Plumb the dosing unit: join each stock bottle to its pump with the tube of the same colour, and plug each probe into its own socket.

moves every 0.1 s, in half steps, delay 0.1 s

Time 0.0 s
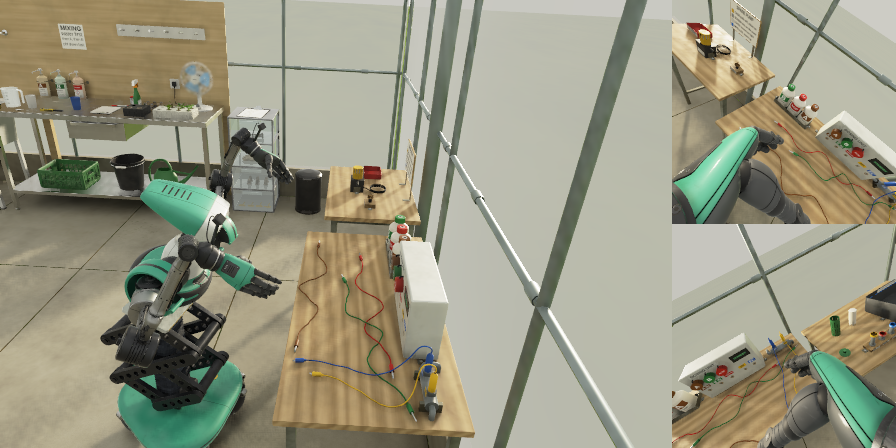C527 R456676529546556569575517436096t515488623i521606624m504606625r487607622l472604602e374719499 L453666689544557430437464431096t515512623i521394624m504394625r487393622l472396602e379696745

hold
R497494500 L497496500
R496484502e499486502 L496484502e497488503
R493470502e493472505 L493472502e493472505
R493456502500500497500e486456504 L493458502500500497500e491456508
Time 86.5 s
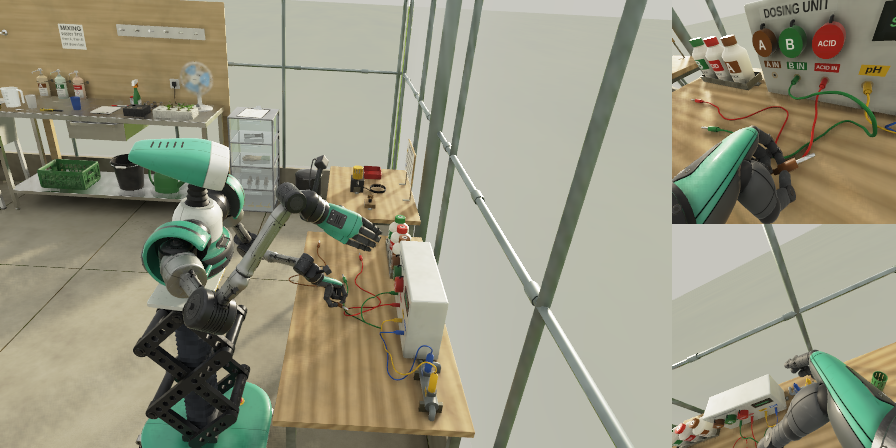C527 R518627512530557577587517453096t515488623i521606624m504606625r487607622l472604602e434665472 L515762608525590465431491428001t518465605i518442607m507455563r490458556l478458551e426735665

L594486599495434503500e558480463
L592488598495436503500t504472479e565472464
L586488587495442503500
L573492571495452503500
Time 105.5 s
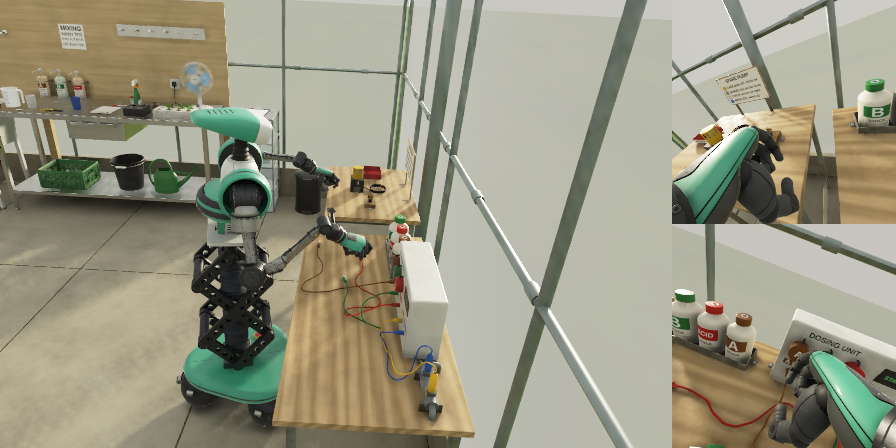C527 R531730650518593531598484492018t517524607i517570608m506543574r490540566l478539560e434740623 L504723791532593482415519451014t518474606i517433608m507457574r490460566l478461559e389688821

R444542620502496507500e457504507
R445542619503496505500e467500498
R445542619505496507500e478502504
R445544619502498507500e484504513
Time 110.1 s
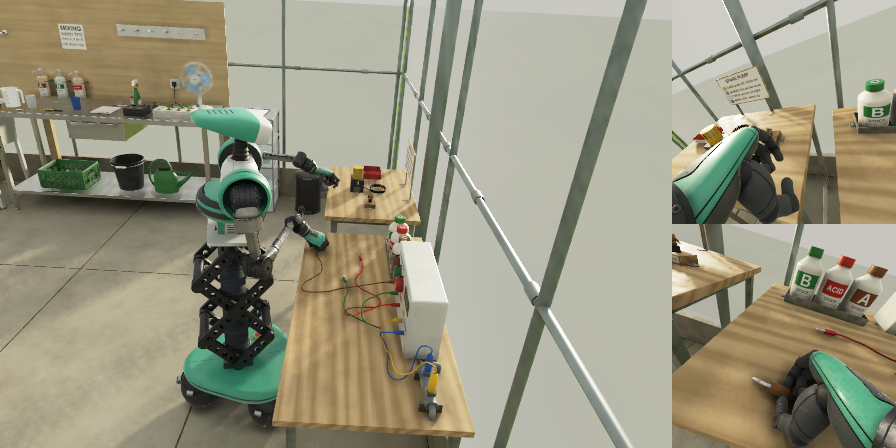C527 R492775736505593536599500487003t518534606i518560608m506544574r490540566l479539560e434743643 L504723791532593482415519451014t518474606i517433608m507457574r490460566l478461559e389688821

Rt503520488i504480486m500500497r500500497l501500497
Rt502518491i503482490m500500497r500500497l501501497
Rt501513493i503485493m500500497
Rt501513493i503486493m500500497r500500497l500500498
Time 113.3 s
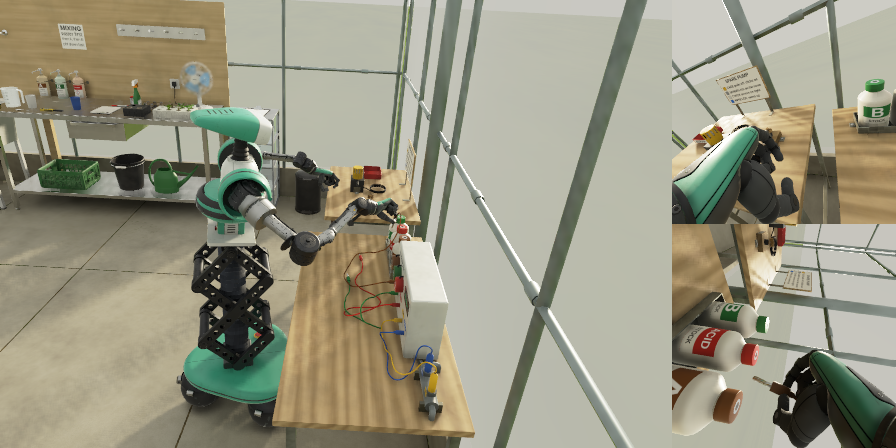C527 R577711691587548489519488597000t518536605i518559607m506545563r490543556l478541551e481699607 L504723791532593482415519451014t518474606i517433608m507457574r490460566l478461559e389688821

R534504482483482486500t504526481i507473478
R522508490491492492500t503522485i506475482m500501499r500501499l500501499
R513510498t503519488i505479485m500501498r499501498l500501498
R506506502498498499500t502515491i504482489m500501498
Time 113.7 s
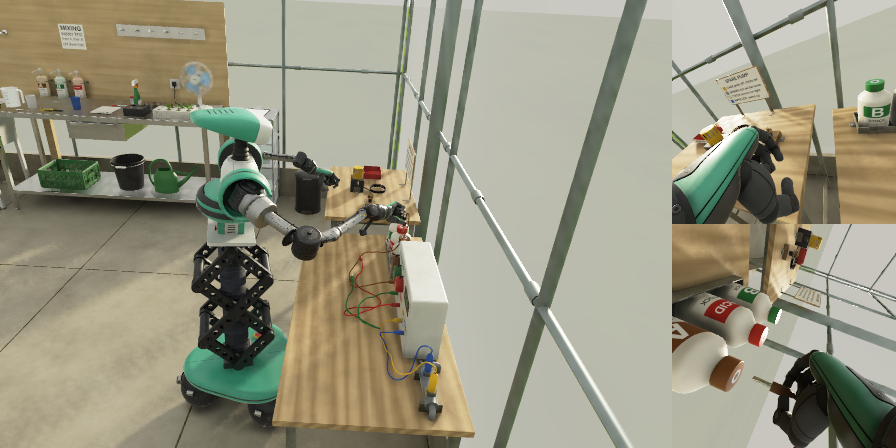C527 R586711687593536495505500600000t518536605i518558607m506545562r490544556l478542551e483693605 L504723791532593482415519451014t518474606i517433608m507457574r490460566l478461559e389688821

R503504500t501512494i503485492
Rm500500501r500500501l500500501
hold
hold
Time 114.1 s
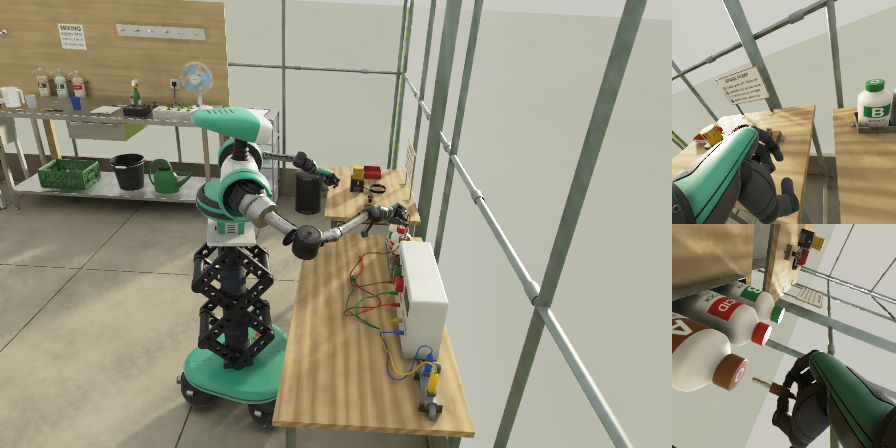C527 R587712687593535496504501600002t518535606i518558608m506546561r489544554l478542549e483692605 L504723791532593482415519451014t518474606i517433608m507457574r490460566l478461559e389688821

R499500502
hold
R500502500
R501506498
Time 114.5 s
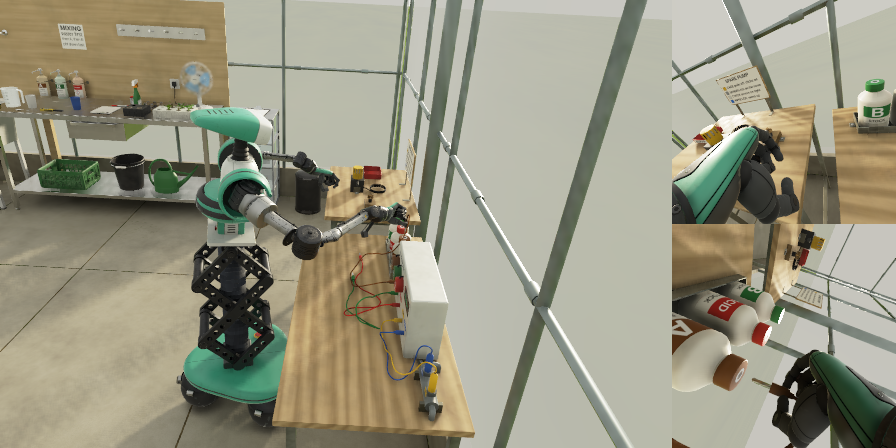C527 R586712687593536496504501600002t518535606i519558608m506546562r490544555l477542550e483693605 L504723791532593482415519451014t518474606i517433608m507457574r490460566l478461559e389688821

R501510498
R503512500
R503512500
R501512498
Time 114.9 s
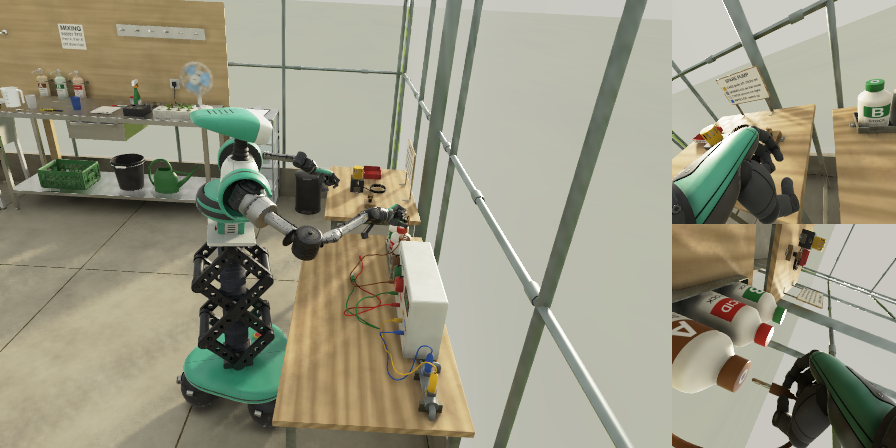C527 R587714687593536496504501600002t518535606i519558608m506546562r490544555l477542550e483693606 L504723791532593482415519451014t518474606i517433608m507457574r490460566l478461559e389688821

R501512498
R501512498
R501512498
R500512500
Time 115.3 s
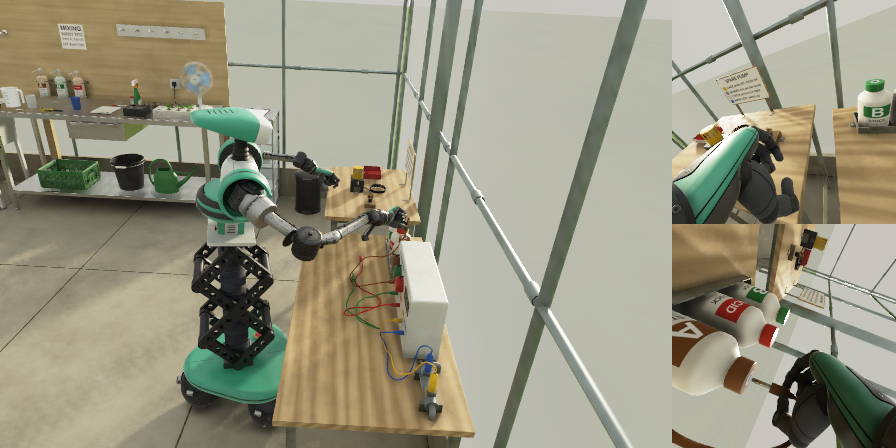C527 R587717687593536496504501600002t518535606i519558608m506546562r490544555l477542550e483695606 L504723791532593482415519451014t518474606i517433608m507457574r490460566l478461559e389688821

R498510499
R497510497
R498510496
R500512497
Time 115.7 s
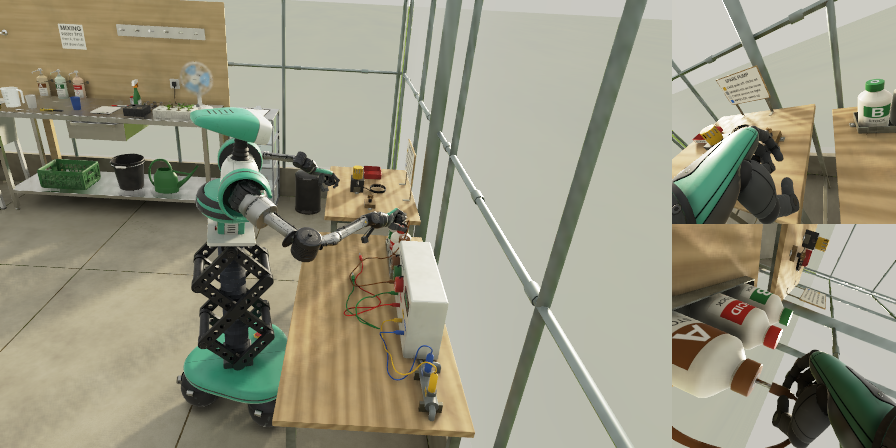C527 R587718686593536496504501600002t518535606i519558608m506546562r490544555l477542550e482695606 L504723791532593482415519451014t518474606i517433608m507457574r490460566l478461559e389688821

R501512498
R500516500t503517490i504483488m500499501r500499500
R501498498t503522487i505479485
hold
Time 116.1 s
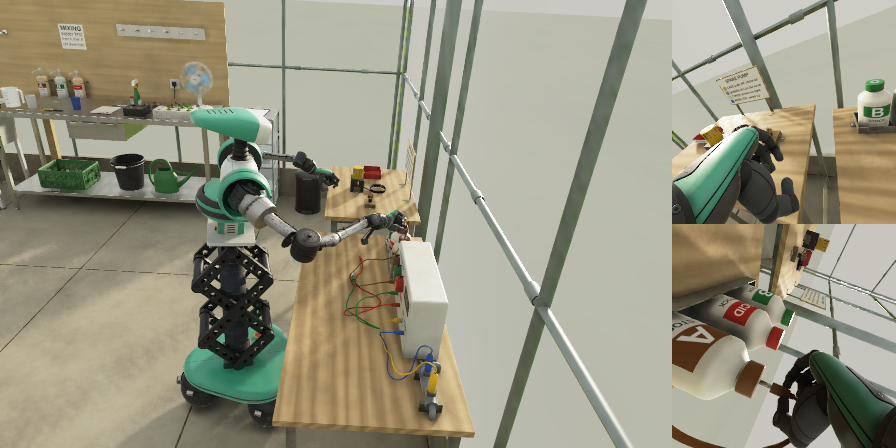C527 R587720686594535496504500600002t517535605i518558607m506545562r490544555l477542550e482696606 L504723791532593482415519451014t518474606i517433608m507457574r490460566l478461559e389688821

Rt503522487i505478485
hold
R498500499
hold
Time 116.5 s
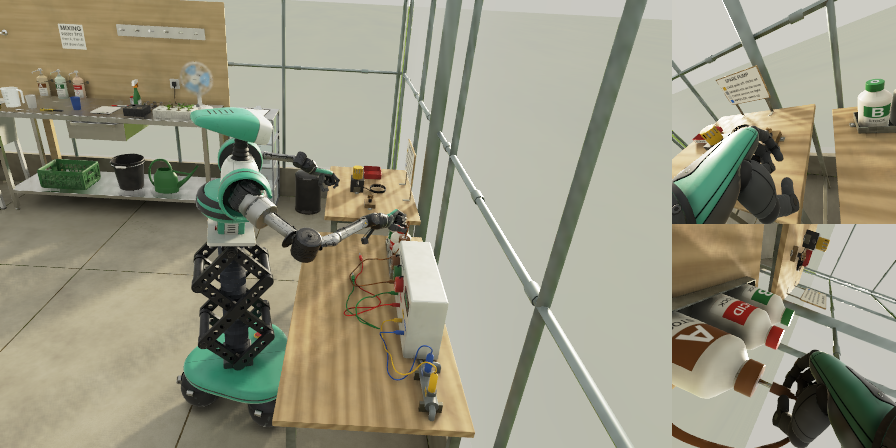C527 R587719686593536496504501600001t518535605i518558607m506545563r490543555l477542550e482696606 L504723791532593482415519451014t518474606i517433608m507457574r490460566l478461559e389688821

Rt504526483i506475481
R503502500499500510500t505528480i507473478
R504504498502500523500t505530478i507472476
R505506497501500530500
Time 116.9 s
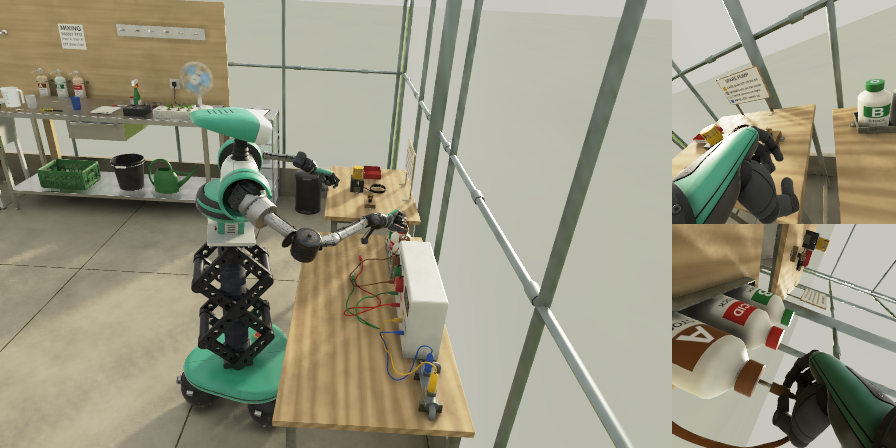C527 R587719686592539496504501600001t518536605i518558607m506545563r490543555l477542550e484692606 L504723791532593482415519451014t518474606i517433608m507457574r490460566l478461559e389688821

R505510497501500530500t504525483i506474480m500501499r500501499
R506512500499500528500t504521486i506476483m500501498l500500499
R504516498501500527500m500501499l501500500
R504520498501500527500t504524483i506474480
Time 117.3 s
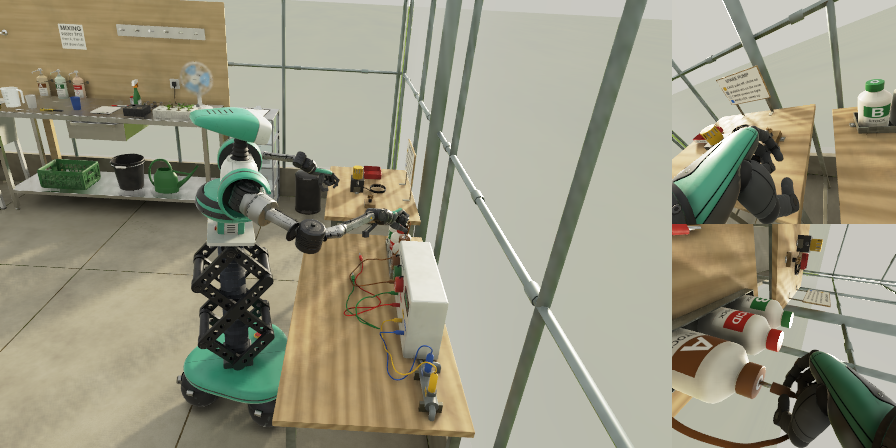C527 R588720686583556496504500600001t517536605i518559607m506546561r490544555l477542550e487686608 L504723791532593482415519451014t518474606i517433608m507457574r490460566l478461559e389688821

R503524497500500521500t505528480i507472477m500499501r500500501
R503528497498500514500t506529479i508471475
R503532497
R503536497t506528479i507470476
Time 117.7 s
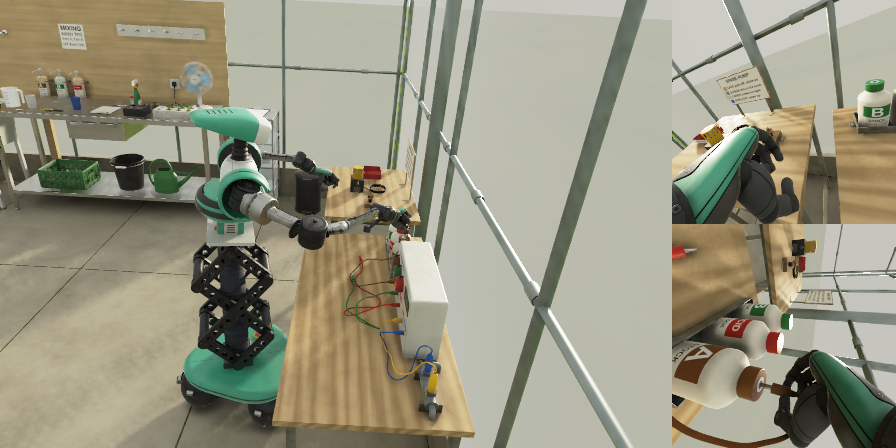C527 R588721686576564497504500600000t516537605i518559607m506545562r490544555l478542550e488685610 L504723791532593482415519451014t518474606i517433608m507457574r490460566l478461559e389688821

R503540497
R503542497
R504544498497500503500
R504548498
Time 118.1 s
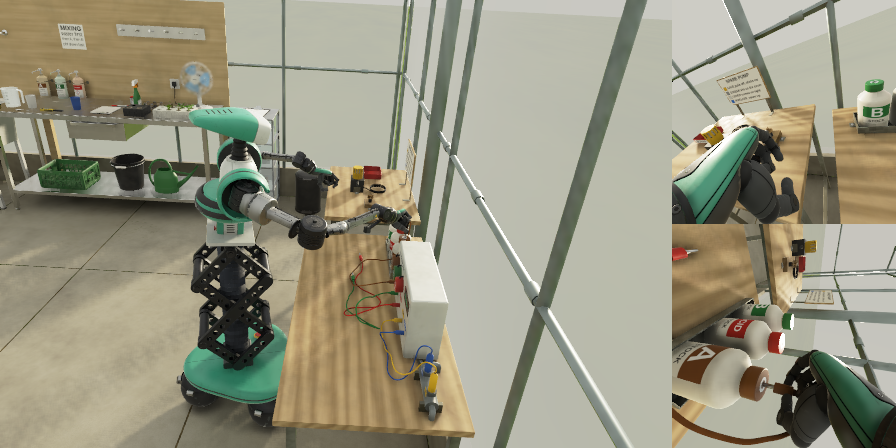C527 R588722686576565497504499600000t514538603i518561607m506545562r490544556l478542550e488686610 L504723791532593482415520451014t518474606i517433608m507457574r490460566l478461559e389688821

R504552498
R505556497
R505560497
R505562497
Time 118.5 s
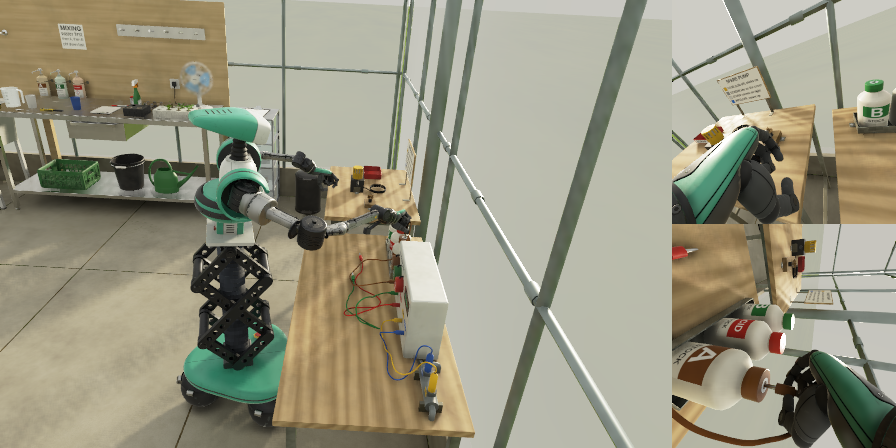C527 R588723686577564498504498600000t512539602i518561607m506545561r490544556l478542550e488687610 L503722791532593482415520451014t518474606i517433608m507457574r490460566l478461559e389688821

R507564495
R507564495
R508566497
R510508501499500502500
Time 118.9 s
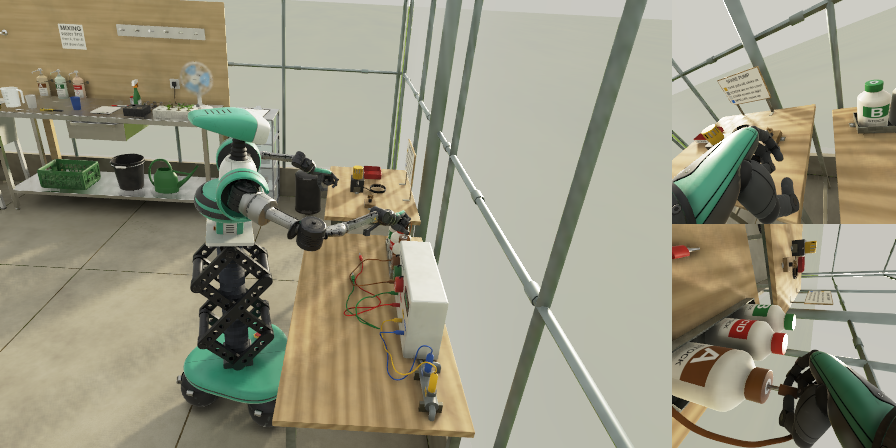C527 R587724686577563498504498600000t511538603i518560607m506546560r490544556l478542550e488687610 L503722791532593482415520451014t518474606i517433608m507457574r490460566l478461559e389688821

hold
R513506500500500500500
hold
hold
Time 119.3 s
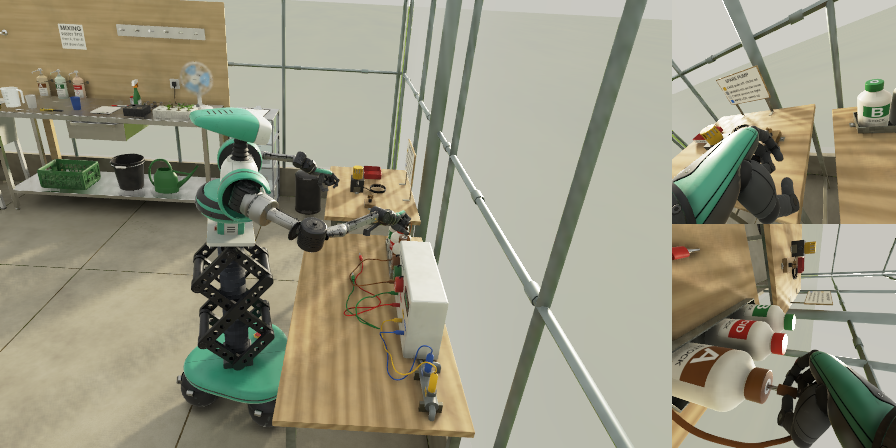C527 R587724686577564499504498600000t513538603i518560607m506546561r490544556l478542550e488687609 L504723791532593482415519451014t518474606i517433608m507457574r490460566l478461559e389688821

hold
hold
hold
hold
